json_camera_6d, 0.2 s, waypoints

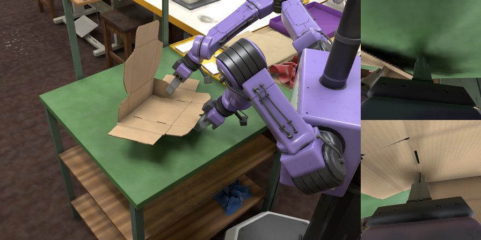R -37 -115 1434, -57 67 48, -30 38 -88, 3. L 59 23 1299, -60 48 64, -29 62 -73, 0. Base. Camera 884, 3 -76 -65
{"right": {"position": [-0.037, -0.115, 1.434], "rotation": [0.768, 0.640, 0.021, -0.296, 0.383, -0.875], "gripper": 0.003}, "left": {"position": [0.059, 0.023, 1.299], "rotation": [0.745, 0.626, 0.231, -0.291, 0.616, -0.732], "gripper": 0.000}, "base": [0.000, 0.000, 0.000]}

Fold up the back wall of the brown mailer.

{"right": {"position": [-0.039, -0.101, 1.437], "rotation": [0.805, 0.583, 0.110, -0.314, 0.575, -0.756], "gripper": 0.000}, "left": {"position": [0.057, 0.013, 1.292], "rotation": [0.811, 0.564, 0.154, -0.290, 0.617, -0.731], "gripper": 0.000}, "base": [0.000, 0.000, 0.000]}
